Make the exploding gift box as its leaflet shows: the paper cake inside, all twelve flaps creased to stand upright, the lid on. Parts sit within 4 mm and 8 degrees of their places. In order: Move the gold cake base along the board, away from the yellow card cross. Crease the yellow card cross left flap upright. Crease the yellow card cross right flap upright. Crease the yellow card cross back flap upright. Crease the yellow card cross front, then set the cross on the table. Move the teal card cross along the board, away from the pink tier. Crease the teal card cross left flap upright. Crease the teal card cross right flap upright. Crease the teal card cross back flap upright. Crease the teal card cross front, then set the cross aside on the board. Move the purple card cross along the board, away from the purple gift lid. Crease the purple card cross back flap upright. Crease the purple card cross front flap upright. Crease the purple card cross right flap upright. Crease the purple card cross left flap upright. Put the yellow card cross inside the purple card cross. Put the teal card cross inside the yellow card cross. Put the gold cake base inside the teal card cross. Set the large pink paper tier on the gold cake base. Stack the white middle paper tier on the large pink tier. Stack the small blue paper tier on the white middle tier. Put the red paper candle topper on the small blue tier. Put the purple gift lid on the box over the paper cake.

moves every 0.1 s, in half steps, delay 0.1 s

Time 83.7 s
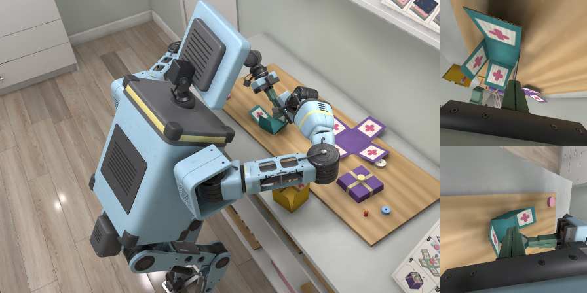C544 R533790582457577548449436557000e556751479 L533796605542570442572513568000e435759655

R546522472
R521524488
hold
hold
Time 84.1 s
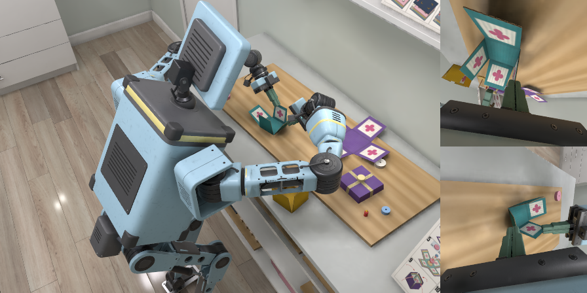C544 R543794575457577548449436557000e556753473 L533796605542570442572513568000e435759655

R499502502
R498516505500498500500
R496530509
R492536512
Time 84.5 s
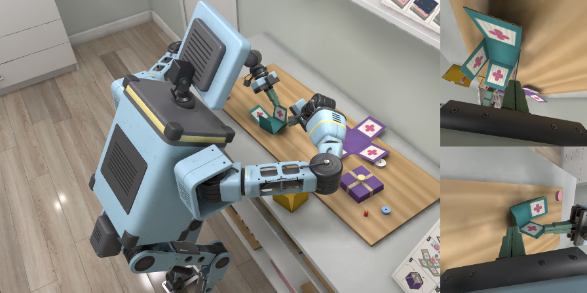C544 R543795576456577547448436557000e556754473 L533796605542570442572512568000e435759655

R492534514
R481522522
R473506531
R471496531
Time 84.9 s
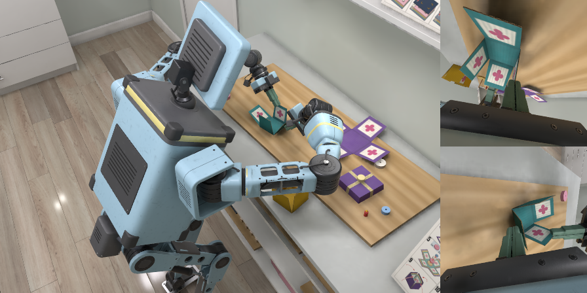C544 R541802579456577547448436556000e556758476 L533796605542570442572513568000e435759655

R478494525
R474500528e497490525
R468508536
R465522539
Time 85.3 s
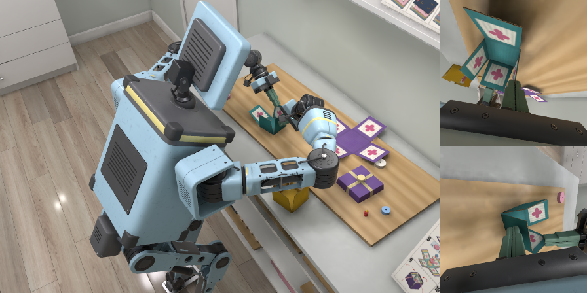C544 R535801585456577547448436556000e556756482 L533796605542570442572512568000e435759655

R466534535
R474544528
R482544520
R491530509
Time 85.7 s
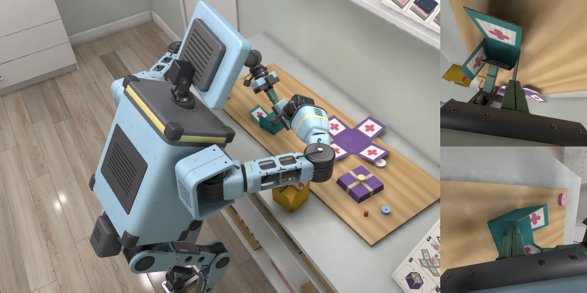C544 R528808593456577547448436556000e554759490 L533796605542570442572512568000e435759655

hold
hold
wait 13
R497504503
R491480509
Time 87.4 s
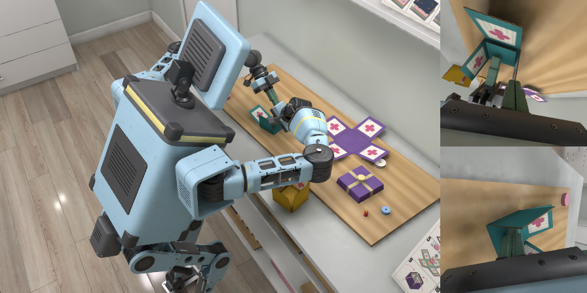C544 R527811594457577547448436556000e554761491 L533796605542570442572512568000e435759655

R486452516
R482432520
R486434516e496458518
R501452498
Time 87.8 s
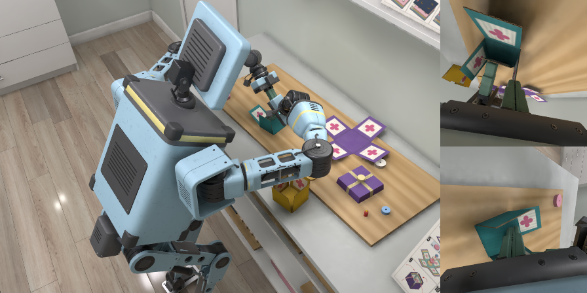C544 R525802597457577547448436556000e553757494 L533796606542570442572512568000e435759655

R516474483
R525492474500500500500
R528500471
R527504470
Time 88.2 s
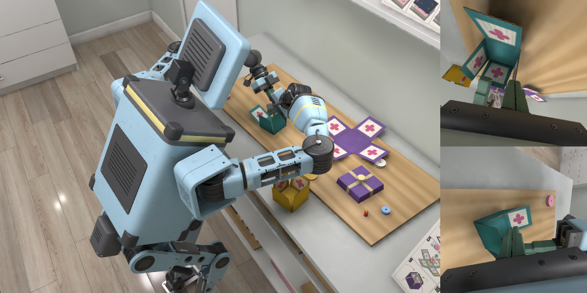C544 R527795594457577547448436556000e554752491 L533796606542570442572512568000e435759655

R525502474
R516502485
R504498495
R497480501
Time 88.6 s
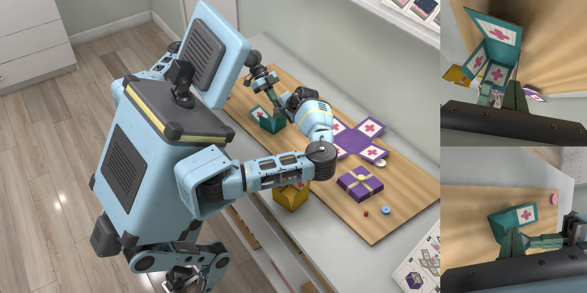C544 R532796589457577547448436556000e555753486 L533796606542570442572512568000e435759655

R493462501498504504508
R491466496488524517500
R490480489477546531510e502476481
R488490483472560542500e503478469
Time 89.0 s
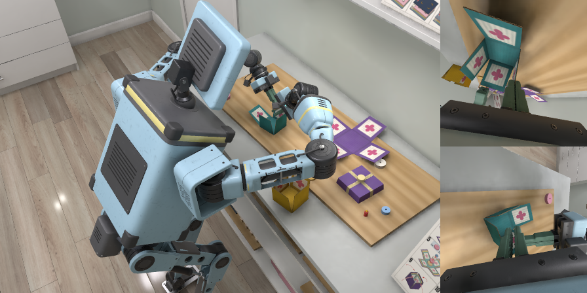C544 R530790589456576548456435562006e555750485 L533796606542570442572512568000e435759655

R487494481470568548508e503478464
R486498478466574550500
R488500479465574552507
R488502483465572552500
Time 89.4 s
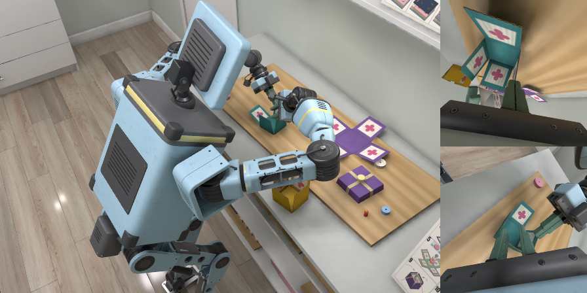C544 R528788585456572553514447584022e556745478 L533796606542570442572512568000e435759655

R488508488467568549503
R485518495475554537500e497476492
R481528502485536524500e498484504 Le500500500
R478538514492518514500e499500522
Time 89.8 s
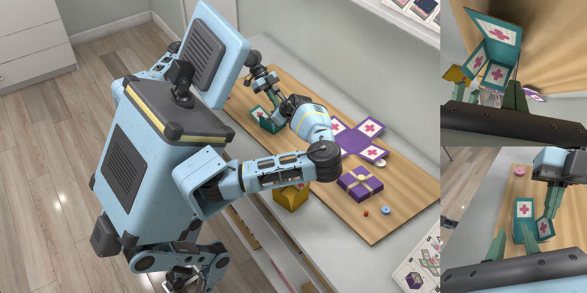C544 R525790582459570558566479572032e555741474 L533796605542570442572512568000e435758655

R482542520e500512529
R490524517
R495510506500500500468
R500500500
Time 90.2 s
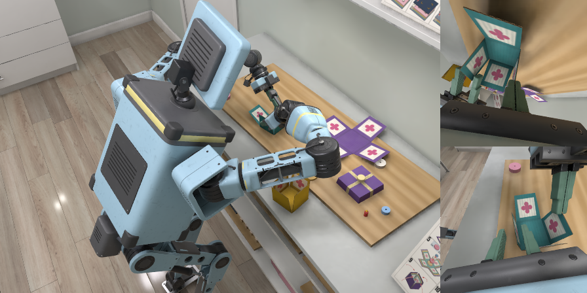C544 R521797585459570559573486567032e555741479 L533796606542570442572512568000e435758655

hold
hold
hold
hold
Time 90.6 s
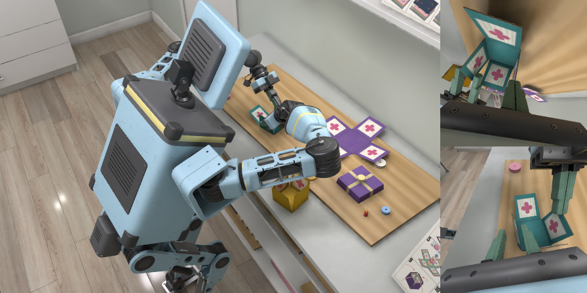C544 R521797585460570559573486567032e555741479 L533796605542570442572512568000e435758655

hold
hold
L500504500500500500526
hold
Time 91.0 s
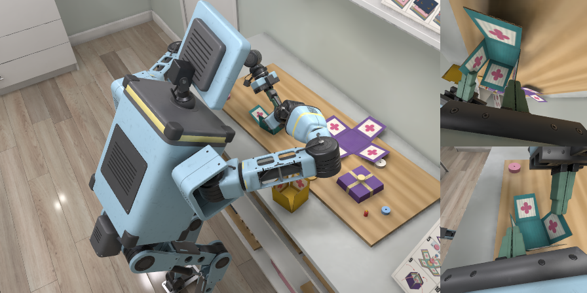C544 R521797586460570559573485567001e555741479 L533796605542570442572512568000e435758655

hold
hold
L497496501
L489484515
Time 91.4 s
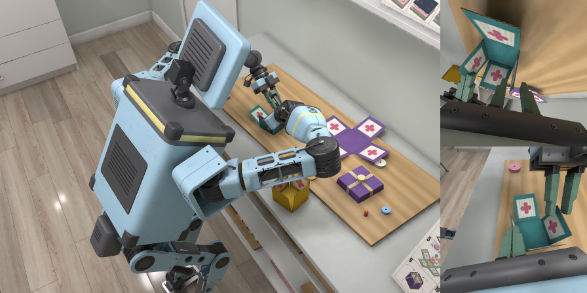C544 R521797586460570559573485567001e555741479 L533797605542570442572512568027e435759655

L478474525499496502494
R500502500500500500500 L461478528490476517500
L448488527479454532492
L439498523470440541500e433476518
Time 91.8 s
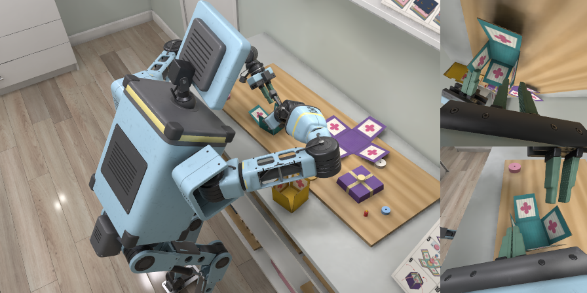C544 R521797586460570559573485567001e555741479 L528793609543571443566518573021e430757657

L436506519466432546495e427474515
L434510519465430548500
L434510519464430550494
L442516517467434549500
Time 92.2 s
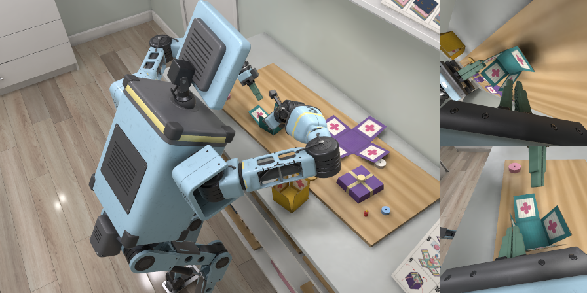C544 R521797585460570559573485567001e555741479 L514793614546573449515551585006e415752660

L451524515468436547500
L469536510474446539500
L482544505478458529500e487500501
L493532501488476517500
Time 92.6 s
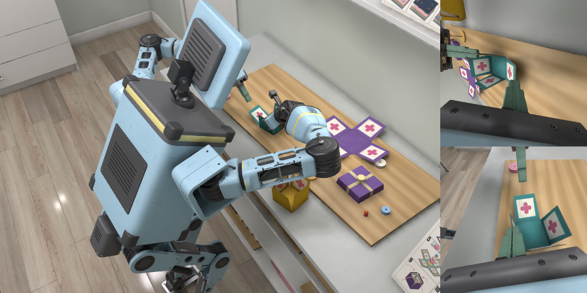C544 R521797585460570559573485567001e555741478 L504798617544576453459564565000e405751661

hold
hold
hold
L504516495
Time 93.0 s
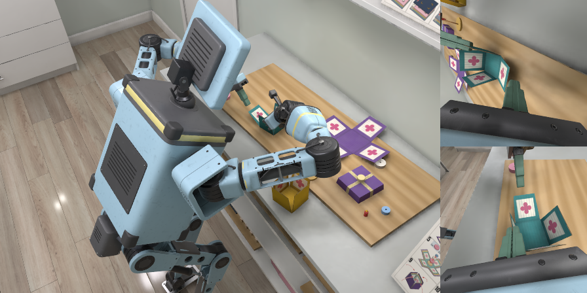C544 R521797585460570559573485567001e555741479 L503802617544577453448564557000e405751661

L507530490
L508538488
L511534485
L522520477
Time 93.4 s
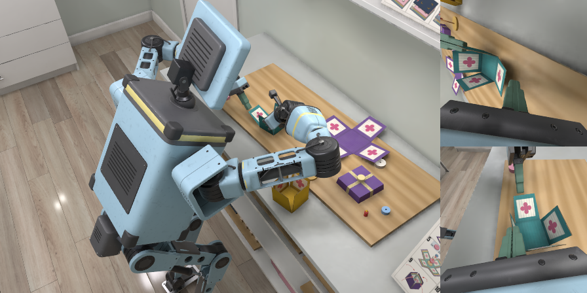C544 R521797585460570559573485567001e555741479 L504807615543577453448564557000e407753661

L531500466
L538472460e548480496
L539448458
L539452458
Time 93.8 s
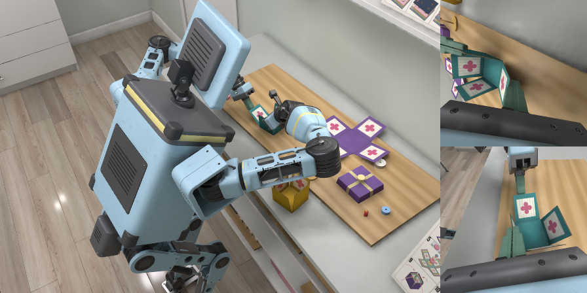C544 R521797585460570559573485567001e555741478 L510808609543577453448564557000e415752660

L538470460
L537492462
L538504460
L536522459e548500487
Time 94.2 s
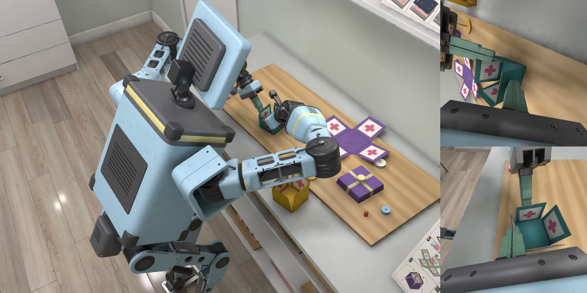C544 R521797585460570559573485567001e555741478 L518801600543577453448564557000e426749658

L534534465e546508486
L526538472e536514488
L517536481e526514490
L509522491
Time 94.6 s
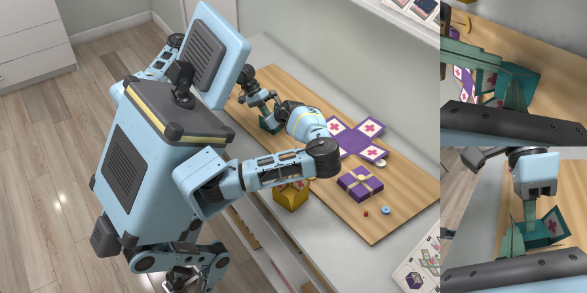C544 R521797585460570559573485567001e555742478 L525807593543577453448564557000e436750655

hold
hold
L500500500
hold
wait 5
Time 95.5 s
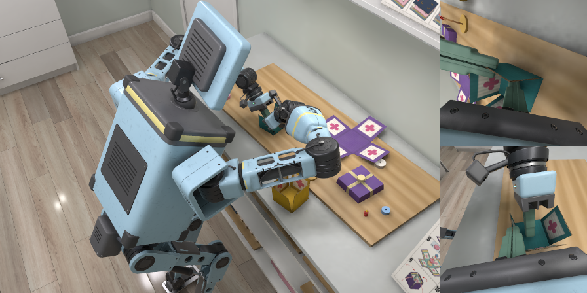C544 R521797585460570559573485567001e555741478 L526810592543577453448564557000e437751655

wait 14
L503496499
L508474493
L513450486
L516440483
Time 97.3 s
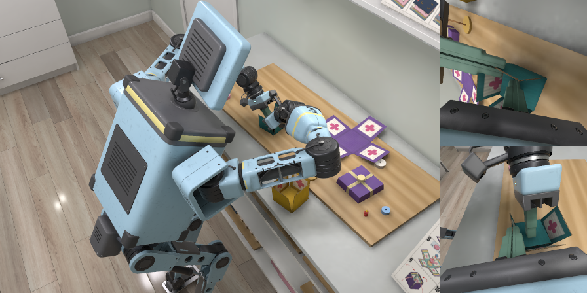C544 R521797585460570559573485567001e555741478 L527806591543577453448564557000e438750654

L515440487e510468493
L499456502e493476501
L484474517e479490508
L477492527e467498514
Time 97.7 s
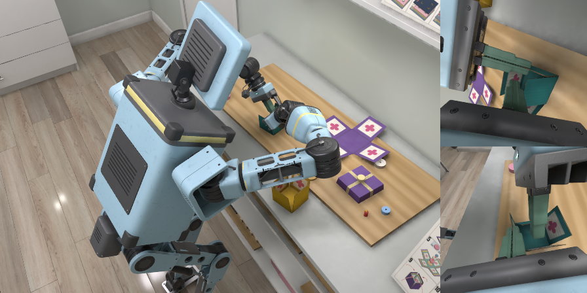C544 R521797585460570559573485567001e555742478 L528795590543577454448564557000e439744653

L473502530
L473506530
L477504527
L484502515
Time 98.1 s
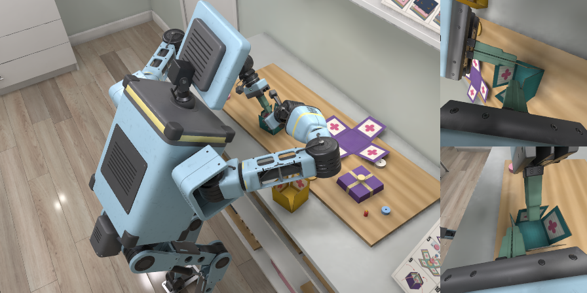C544 R521797585460570559573485567001e555741478 L523795596544577453448564557000e432745656

L493500506
hold
L502500501
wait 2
L503480497
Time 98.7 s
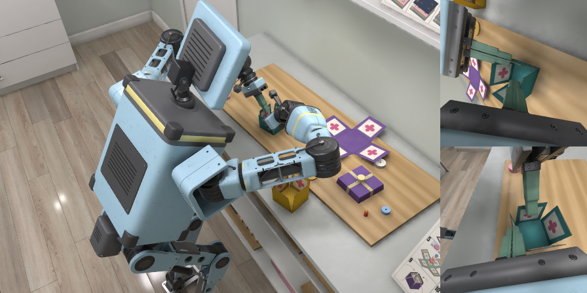C544 R521797585460570559573485567001e555741478 L521795597543577453448564557000e429745657

R499498502 L503460499
R499480502 L492458514
R499462508 L478470534
R500462533 L461478561e441498513
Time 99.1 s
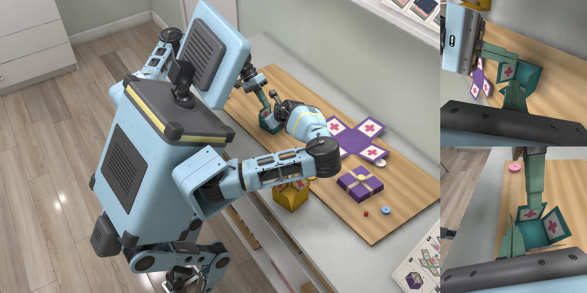C544 R521796586460570559573486567001e555741479 L521789598543577453448564557000e428743657

R502474564500502500500 L448484582e420504516
R502490589500510500500 L442486594e415510514
R501498604500520500500 L441486596e419514509
R501500608500524500500 L440486594e426510504
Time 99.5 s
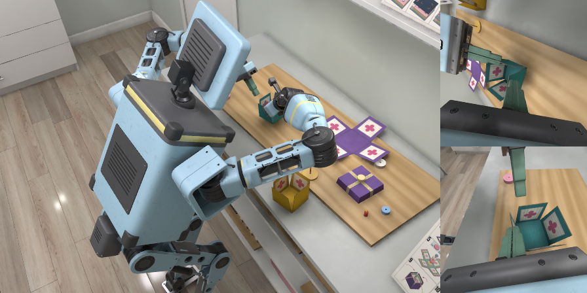C544 R521790598461570560575486565001e553738489 L511785614544577453448564557000e413744660

R501500608500524500500 L441488592e432508500
R501500608501524498500 L441486592e437508498
R503500609501522498500 L440486594e444510497
R504498607501520498500 L441486592e452506494
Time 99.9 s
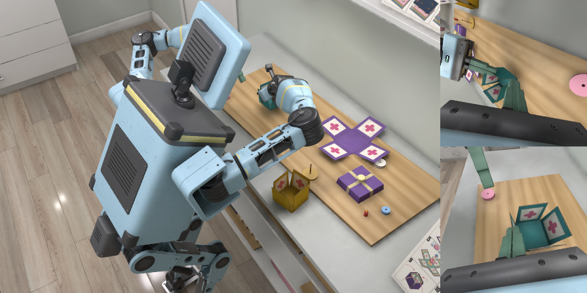C544 R521790621472570565585486551001e545736510 L498782634544577453448564557000e398746660

R505504601500516500500 L443488591e460506495
R504516574502510501500 L449488582e472500494
R502528543 L457490566
R505534518 L476494538
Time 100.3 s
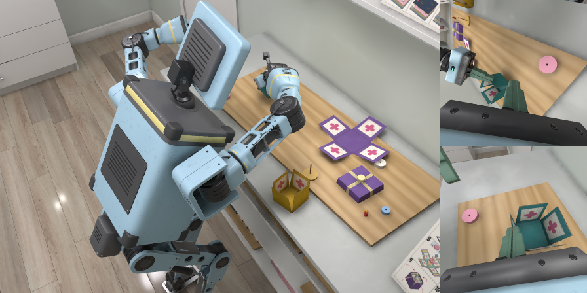C544 R522791641479570568590486542001e534741527 L486779653544577453448564557000e389747659

R502530505 L493498510
R502520501
hold
hold
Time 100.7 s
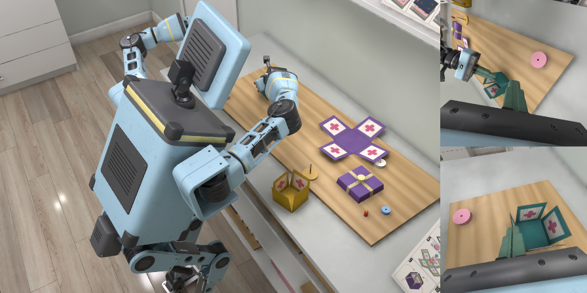C544 R522797643480570569590486541001e532745530 L483778658544577453448564557000e387748659

hold
hold
hold
L502500501
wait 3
R500504500500500500525
hold
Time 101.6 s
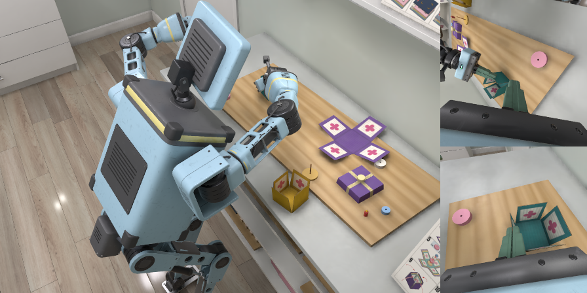C544 R522797644480570569590485541001e532745530 L483778658544577453448564557000e387747659

hold
hold
L500500500
hold
R500490496
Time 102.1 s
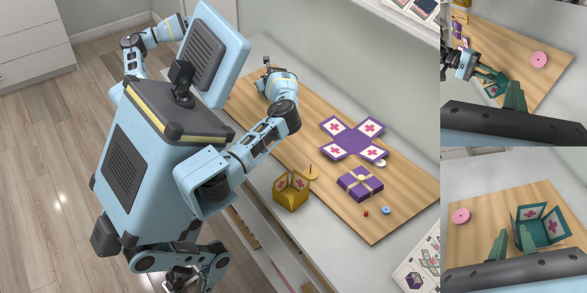C544 R522797644480570569590485541026e532745530 L483778658544577453448564557000e387748659

R500470487
R509456471493508501510 L500500500
R525456450481522507500
R540466432474532510516
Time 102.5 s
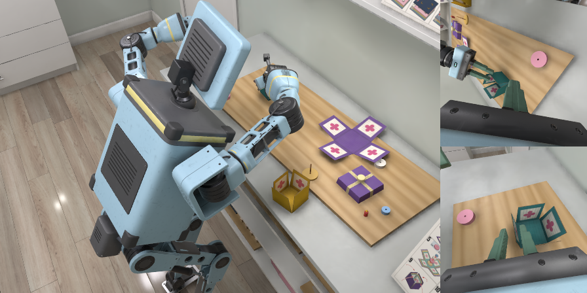C544 R523792640481571568591487539031e534740527 L483778658544577453448564557000e387748659

R554482415470538513500e512426455
R561494405467540514510
R563498401466542513500
R562502403466540513509
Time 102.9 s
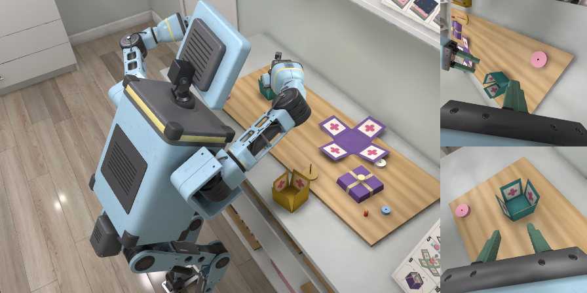C544 R533787623491582556599501515057e536724517 L483778658544577453448564557000e387747659

R559502404468538512500
R559502404470536513509
R557500403470536513500e520492456
R559500404470536513509e523504458
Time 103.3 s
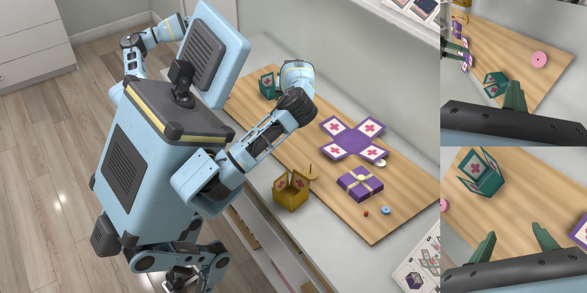C544 R546787602496593537598511484075e539717507 L483778658544577453448564557000e387747659

R557502403469536510500e523510458
R558502401468538512509e523514460
R557500403470538513500e521514463
R557504403468538512510
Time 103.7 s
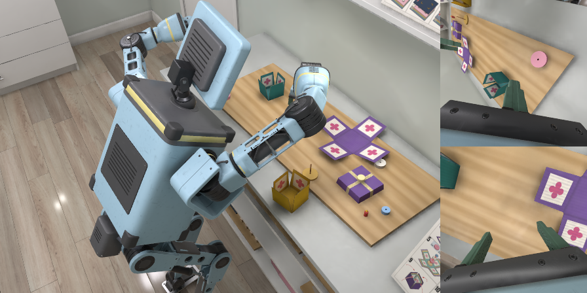C544 R559787581495598517588512455093e544719497 L483778658544577453448564557000e387748659

R556514405466538511500e516522479
R552532409468538512500e521538479
R550548415474532510500e520538480
R541554429481526509500
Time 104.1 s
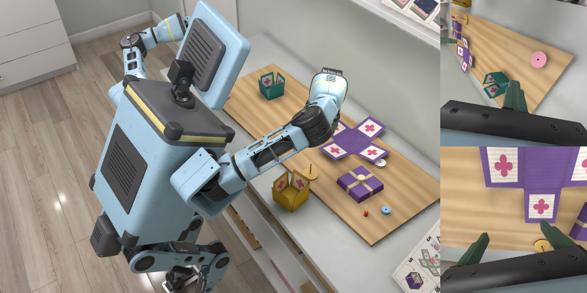C544 R570790560487599496570506429103e548724491 L483778658544577453448564557000e387748659

R529550450484520506500
R518536471489512504500
R506516487
hold
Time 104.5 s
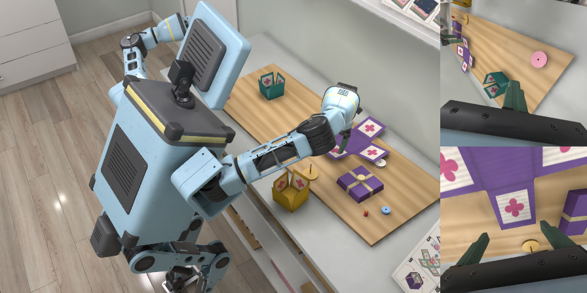C544 R577800548481597487558501419103e551730489 L483778658544577453448564557000e387748659

hold
hold
R503516499
R505532498501502498500
